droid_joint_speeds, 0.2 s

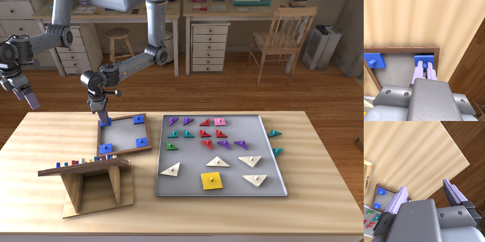R joints 35 -10 -20 74 10 -110 22, 581 -50 209, 0 0 -100, -16 -99 0, 94. L joints -1 0 -12 101 -4 -100 -46, 418 159 59, 0 0 -100, -88 -48 0, 12. Torso joints 644. Camera 952 838 788, -64 -34 -69, -45 89 -1

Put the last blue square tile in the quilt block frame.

[0.00, 0.00, 0.00, 0.00, 0.00, 0.00, 0.00, 0.00, -0.01, 0.01, -0.01, -0.14, 0.00, 0.14, 0.01, 1.00, 0.000]
